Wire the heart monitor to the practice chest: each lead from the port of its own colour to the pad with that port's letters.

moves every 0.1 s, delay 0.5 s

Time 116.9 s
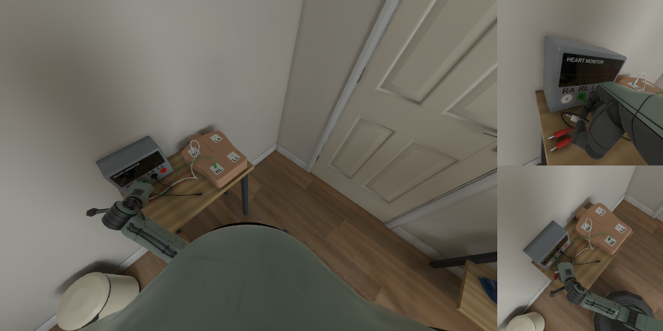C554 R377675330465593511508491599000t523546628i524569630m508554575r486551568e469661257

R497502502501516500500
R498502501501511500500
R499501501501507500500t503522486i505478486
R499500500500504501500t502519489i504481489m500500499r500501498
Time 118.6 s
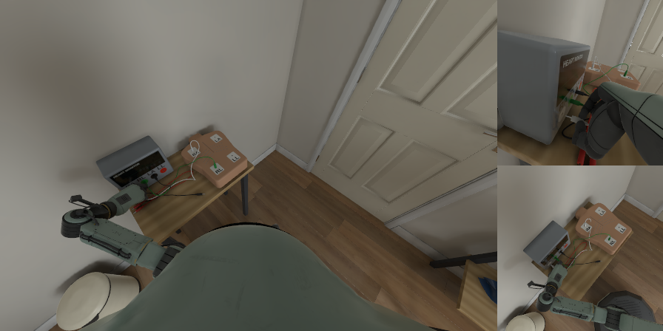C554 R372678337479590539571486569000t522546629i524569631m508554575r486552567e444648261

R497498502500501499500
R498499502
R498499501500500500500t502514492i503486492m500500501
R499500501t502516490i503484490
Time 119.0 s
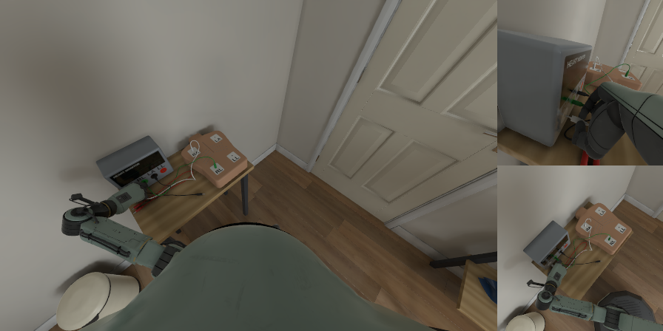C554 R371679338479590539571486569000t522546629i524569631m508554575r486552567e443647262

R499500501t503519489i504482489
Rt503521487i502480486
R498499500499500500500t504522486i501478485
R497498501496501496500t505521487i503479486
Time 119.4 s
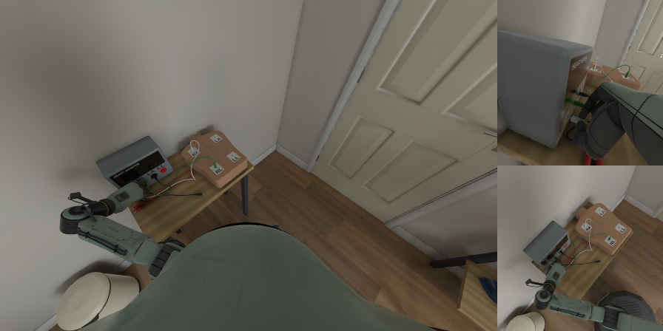C554 R370678339480590539571486568000t522546628i524569631m508554575r486552567e442646263

R495497503493503493500t506521486
R493497504492503493500t506524485i504477484
R493498504493503493500
R494498504496502496500
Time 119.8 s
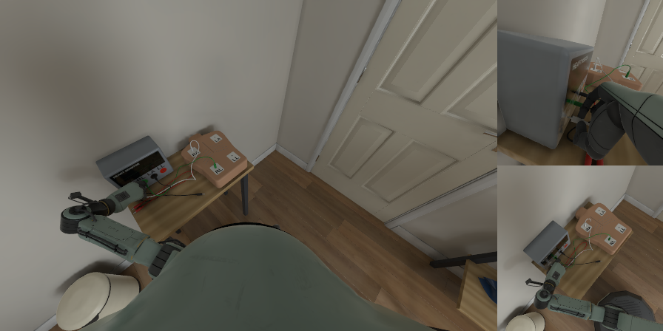C554 R370678339480590539571486569000t520546628i525569631m508554576r486552567e442646263

R493499505t506523485
R492500506
R500501501500500500500
hold
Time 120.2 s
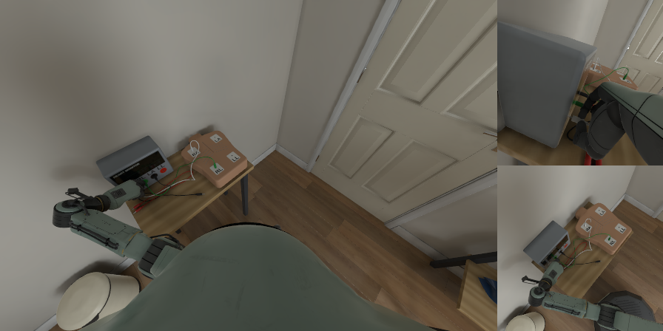C554 R368678339489594532573486567000t521547628i525569631m508554576r486552567e435640267

hold
R500499500
hold
hold
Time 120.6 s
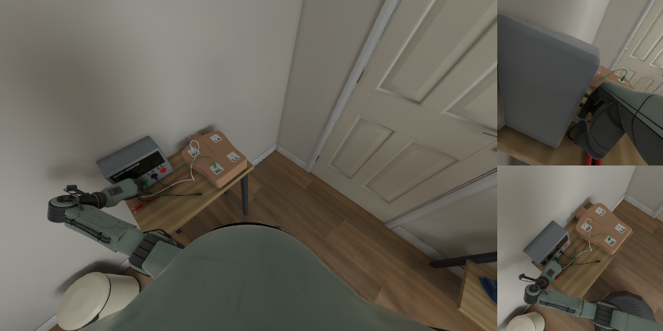C554 R367677340493595529574486566000t520547628i525570631m508554576r486552567e431635269

R498500502500499500500t504521486i504479486m500500499
R496501504t504519488i504481488
R495500504t504521486i504479486
R495500503t505523485i505477484
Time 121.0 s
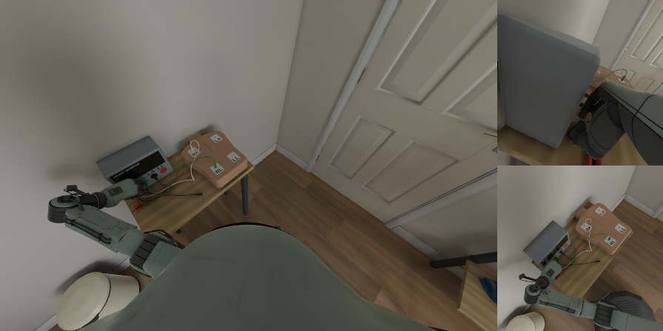C554 R368677340493595529574486566000t521547628i525569630m508554576r486552567e432636268

R496499503m500500501
R497498503i505476484
R497498504
R498499504
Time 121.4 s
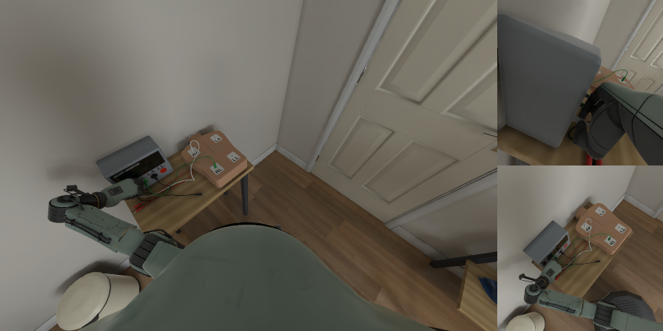C554 R367677340493595529573485567000t521547628i524569630m508554575r486552567e431636269

R497500504
R497501504
R496500503
hold
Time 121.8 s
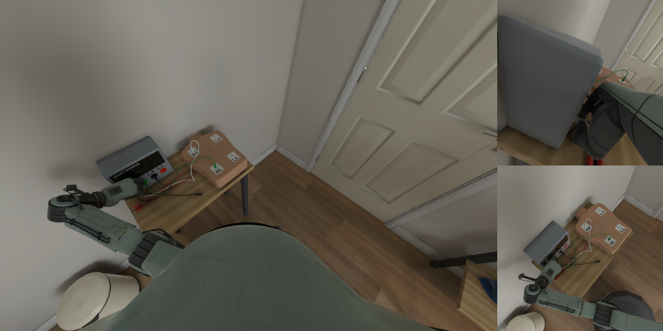C554 R367677340493595529573485566000t520547628i525569631m508554576r486552567e431635269

hold
R499499501t503512493i503487493
R501498499t501500500i500499500
Rt499499500i499500500
R500498500i499501500
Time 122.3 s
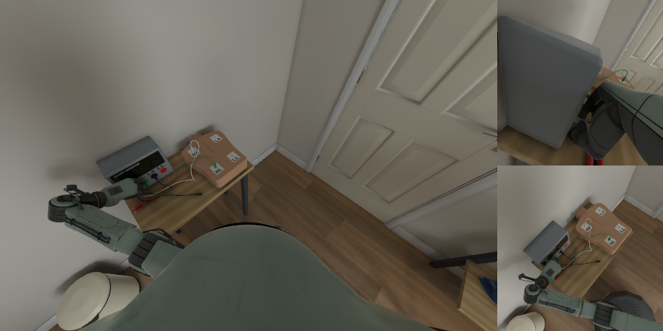C554 R367677341493595529573485566000t520547628i524569631m508554576r486552567e431635269

Rt499500499i499501499
R501498499t500499499i500501499
R501497499t500497499i499504499
R501495498i500503500
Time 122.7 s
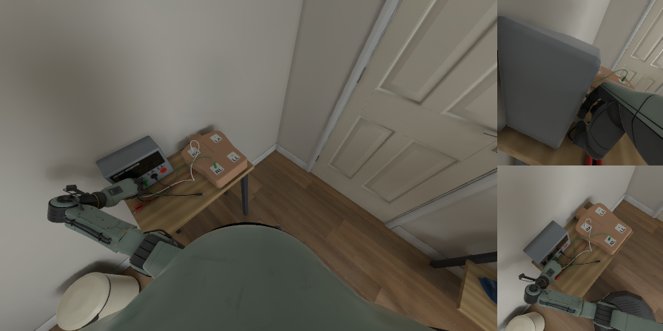C554 R368677340492595529573486566000t521546628i525570631m508554576r486552567e432636268

R501491497t501496500i500501500m500499506r500498505
R501489496500498500500t502497501m500498509r500498506
R504490494500492500500m500498509r500496508
R509492491500486501500m499500507r500498508
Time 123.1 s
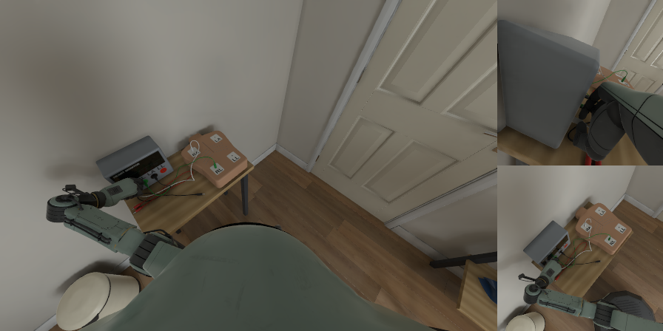C554 R368676340493595529573486567000t520545628i524571630m508554576r486552567e432636268

R511493489501481501500m499500505
R511495489501479501500r500500504
R509497489501476502500m500500502
R508500489501474502500
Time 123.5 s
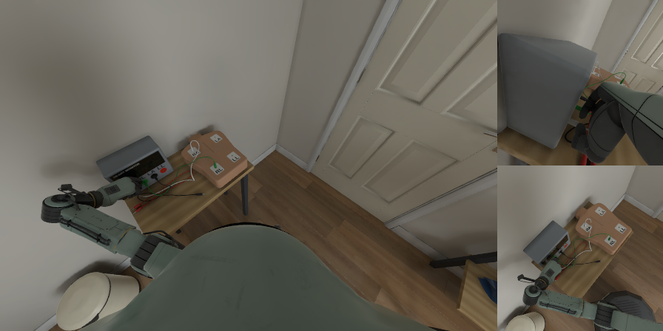C554 R368672338492595528571486569003t521540628i524573630m508553583r486550572e433637267

R509503490501473502500
R507505491501472502500
R505507492501472502500
R504510494501472502500
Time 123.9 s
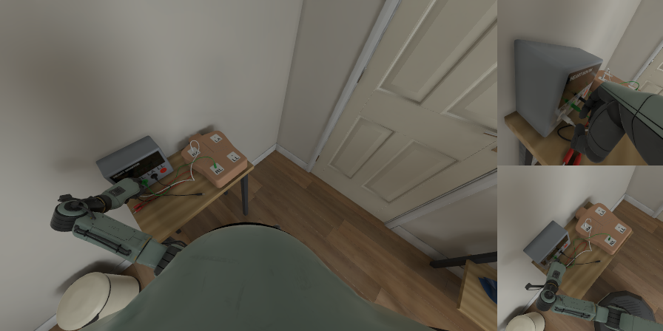C554 R372669333482595525548486587004t522540628i524573630m508552588r486548579e445648262

R503511495500471502500
R502512497500471502500
R501511498500474503500
R500510499500478503500
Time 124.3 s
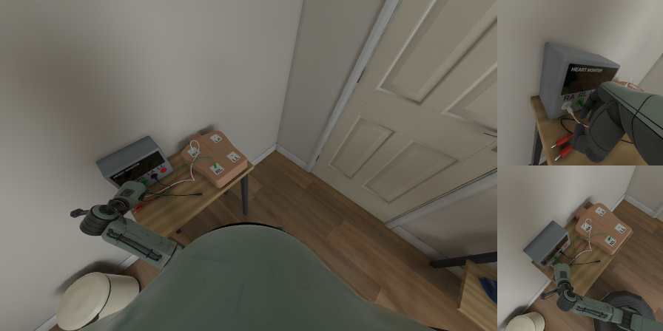C554 R374671329471594516508486599004t522540628i524573630m508552589r486548579e462658258

R500508500500482502500
R500506501500487501500
R500504501500491501500
R500503501500494500500
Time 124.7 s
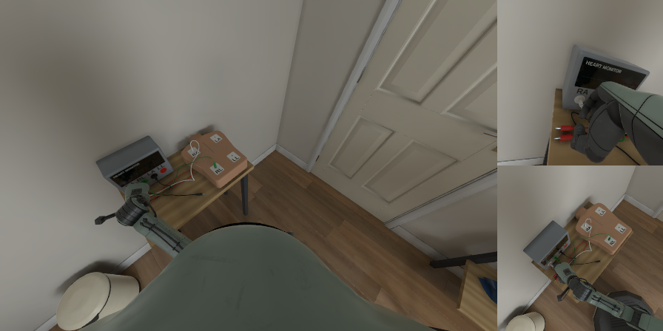C554 R375676326465593502465484592004t522540628i524573630m508552589r486548579e476663256

R500501500500497500500
R500500500
hold
hold
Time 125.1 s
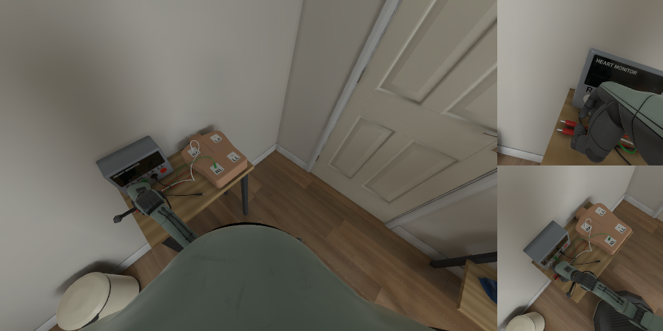C554 R375678325463593494444483581004t522540628i524573630m508552589r486548579e480663257

R496509495
R493517491500502500500
R495517493
R499514497
R503510497499499500500
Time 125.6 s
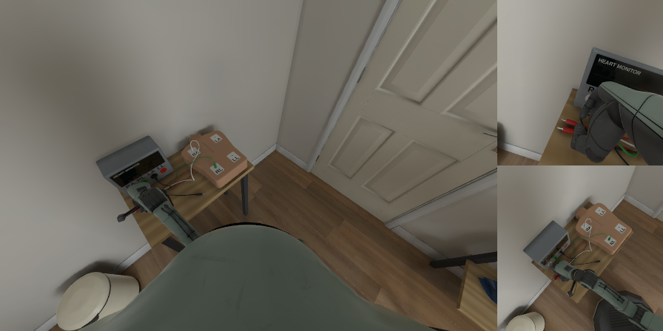C554 R375679325463593492440483578004t522540628i524573630m508552589r486548579e480663258

R505507496499497500500
R506503496499497499500
R507501495497497498500m500500501
R509500493494497496500
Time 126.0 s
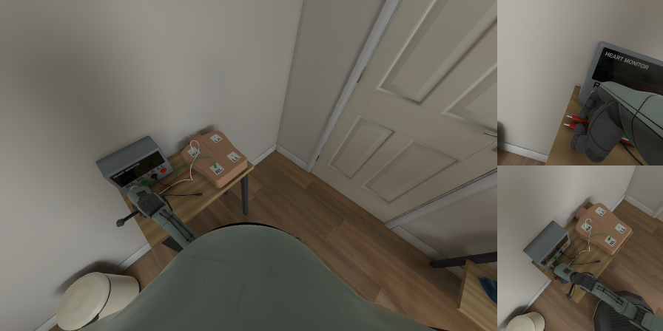C554 R373684323463593493442482579004t522540628i524573630m508553590r486548579e481664256

R511501492491497493500
R508502496491497492500
R503504499492497493500t500501500i500499500
R500503501495498495500t500505500i500495500
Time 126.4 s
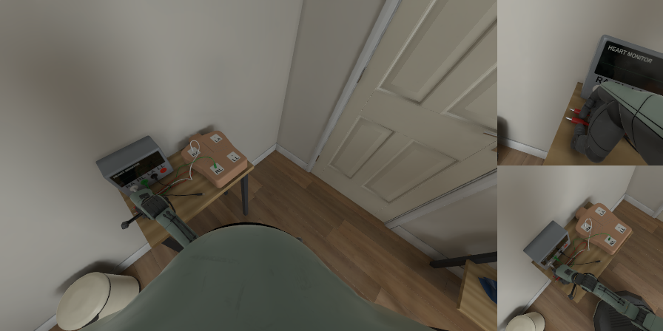C554 R375687321463593491439483578004t522540628i524573630m508552589r486548579e483664255

R498501502
R498501503
R498501503t501503498i501496498m500500499
Rt502514493i503487493m500500496r500500497
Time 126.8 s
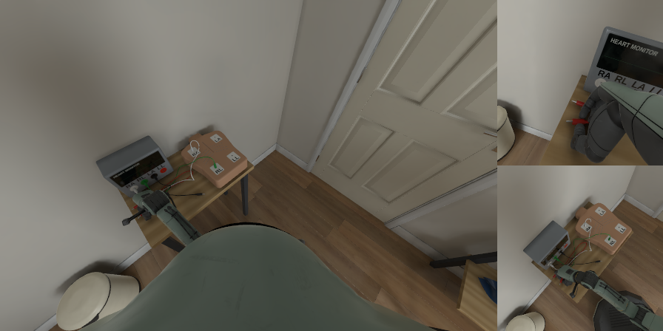C554 R380688318472594479435497576004t522540628i524573630m508552590r486548579e481664257

R499500501t503523486i504479486r500500496
R500496500t503523486i504479486m500500496
R500491500t503521488i503481489m500500496r500500497
R500483500t502516491i502484491m500500496r500500497
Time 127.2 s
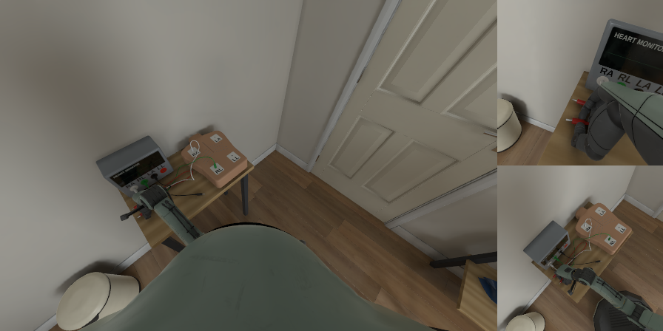C554 R379688319477594475434504575000t522543629i524570631m508552590r486548579e478662260

R500479500t501512494i502488494m500500496r500500497
R500485500t501511494i502489494m500500496r500501497
Rm500500496r500501497
hold
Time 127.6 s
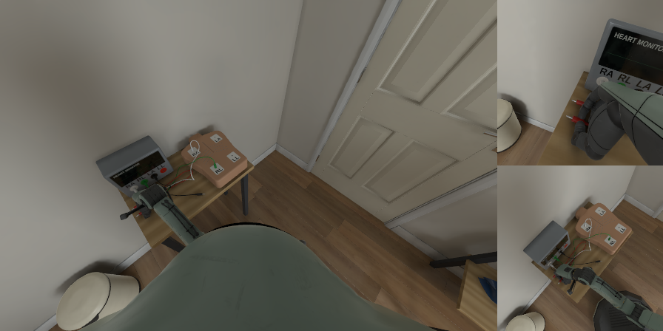C554 R379688319477594475434504575000t523545628i526568630m508552586r486548576e477662261

Rm500500497r500501497
R500499500499501500500
R502495500499506501500m500501498r500501498
R505491500499512501500
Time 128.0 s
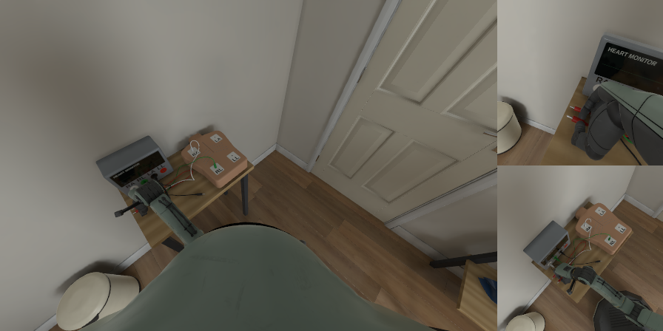C554 R379681319477594475434503575000t523545628i525568630m508553581r486549572e476662262

R510485503498518501500m500501499r500502499
R513481508497523501500t501513493i502488493
R516481515497525501500t501515492i503485492
R518483521497525502500t502518490i504483490
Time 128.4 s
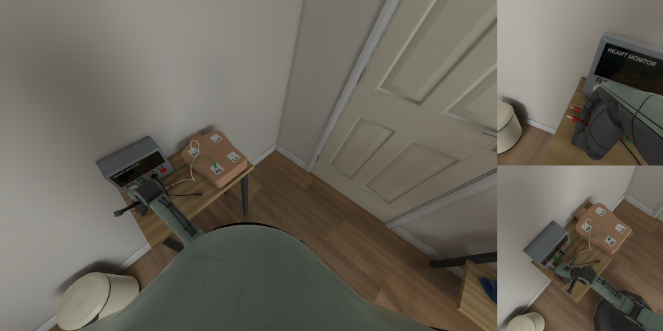C554 R379681319476594474434504575000t523545628i525568630m508553577r486550569e476662262

R519486526497525502500t502520488i504481488
R520489529497526501500t503522486i505479486
R519494532497526501500t503524484i505477484
R518499534497526501500
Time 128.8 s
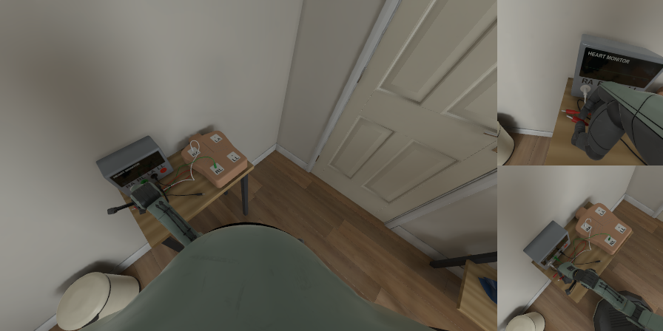C554 R383674321468592479456506590000t523545628i524568630m508554576r486552567e477662260

R516504535497526501500
R513508534497525501500
R509512533497525501500
R506514530497525501500
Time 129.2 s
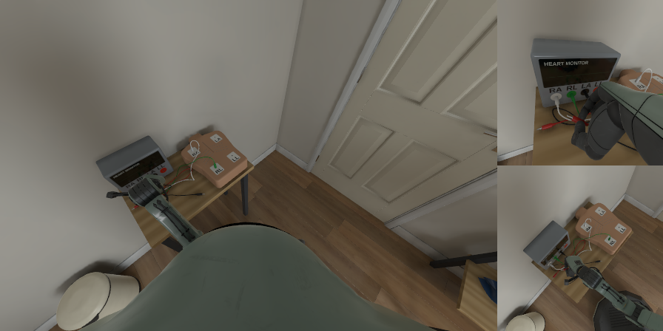C554 R391668332459590489494510599000t523545628i525568630m508554576r486552567e475662262

R502515524497523500500
R498514518498519500500
R496511512499514501500
R497508507499510500500
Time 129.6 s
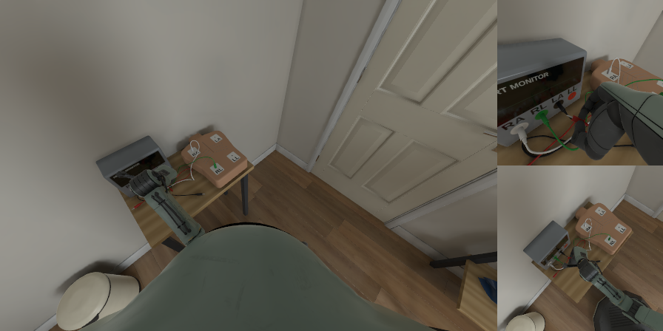C554 R398669348455589501532515593000t523545628i525568630m508554576r486552567e472659267

R498505504500507500500
R498502502500504500500t502521487i504480487m500501499r500500499
R498502501t501517490i503483490m500501498r500501498
Rt501513493i503487493
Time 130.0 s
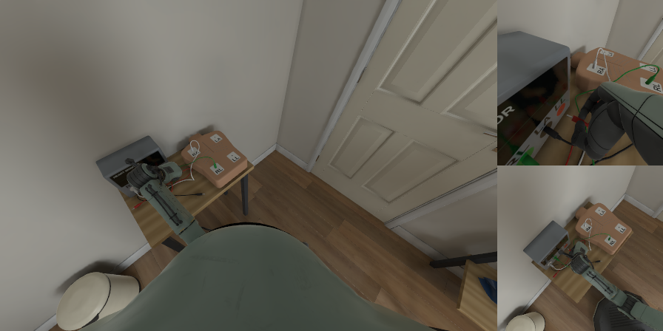C554 R399676359456589513562520576000t523545628i525568630m508554576r486552567e466656273

Rt501511494i502489494
Rm500500501r500500501
hold
hold
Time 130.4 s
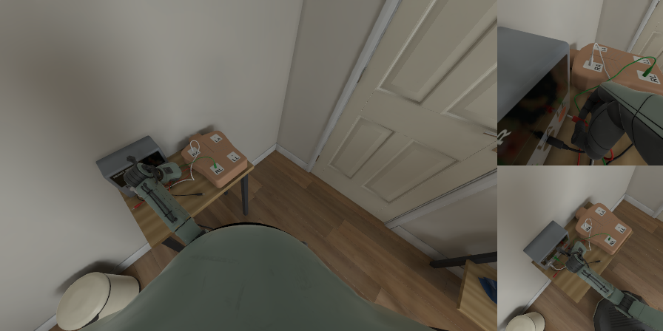C554 R398678362457589517570521568000t523545628i525568630m508554575r486552567e463654275

hold
R501500500498502498500
R501500500495503495500
R501499500494504494500
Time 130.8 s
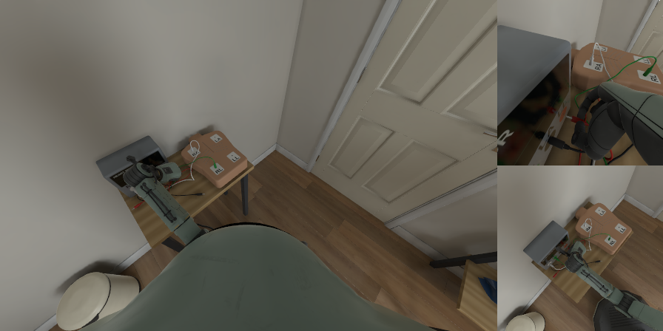C554 R397678362457589517570521568000t523545629i527568630m508555574r486553566e463654275

R502500500493504493500
R501500500494503494500
R501500500495502495500
R501500500497502496500
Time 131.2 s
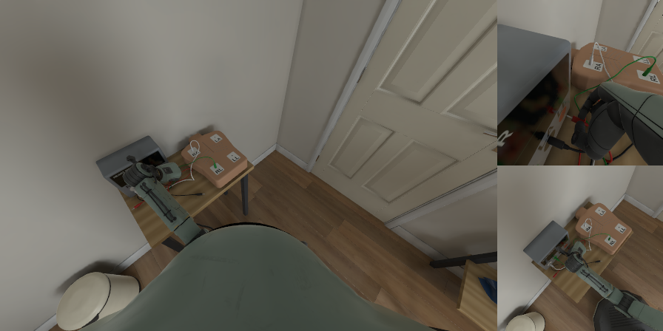C554 R398679362458589516571521567000t523545628i526568630m508555575r486553567e462653275

R501499501498501498500
R500500500
hold
hold
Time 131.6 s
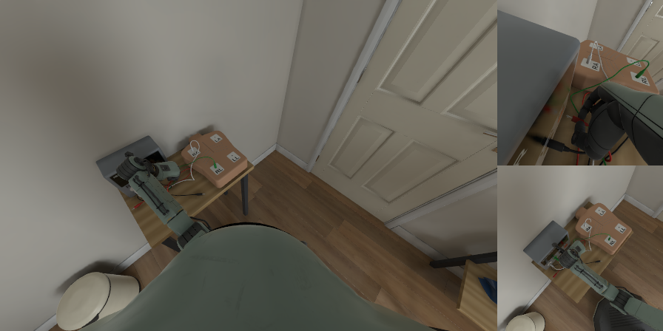C554 R399679362468594510577520561000t523545628i526568630m508555575r486553567e456649280

hold
R497497500
R495495500
R495496502
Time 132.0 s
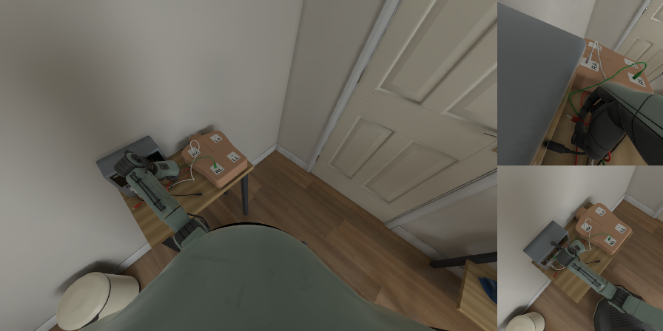C554 R399679362471596507578519559000t523545628i526568630m508555575r486553567e454647282

R496498503
R497500503
R497500503
R497500504
R497499504
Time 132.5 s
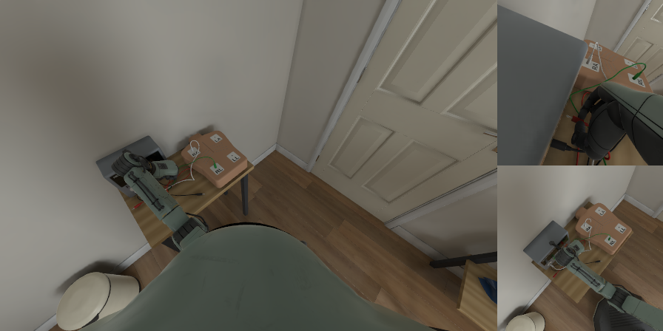C554 R398678362471596507578519559000t523545628i526568630m508555575r486553567e453646282

R498499503
Rt502513493i501488493m500499501r500499500
Rt503515491i502485491
Rt503518490i503483490
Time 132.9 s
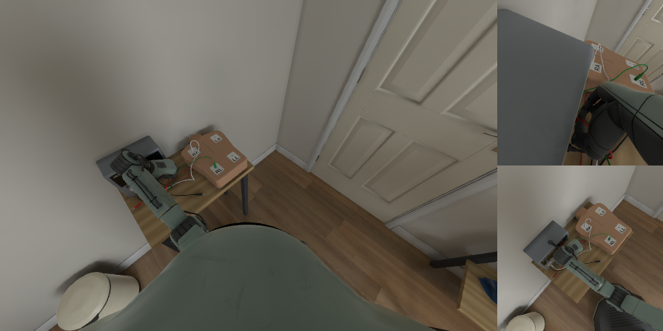C554 R396677363471596507578519559000t523545628i526568630m508555575r486553567e452645283

Rt504520488i504481488
Rt504521487i503480487
R499500502501498501500t504525484i504477484
R498500504501496501500
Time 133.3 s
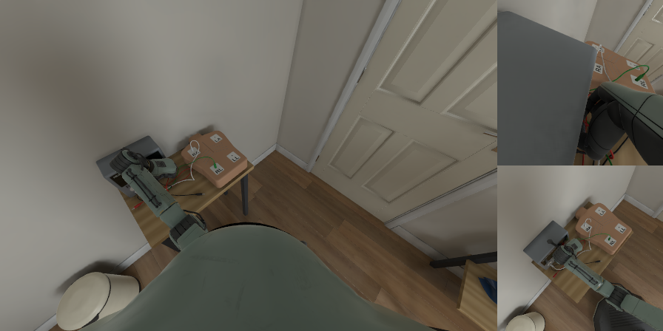C554 R395677364471596507578519559000t523545628i524568630m508554575r486552567e451644284

R498499505501495502500
R497499505501495502500
R496499505501496501500
R494499505500498501500
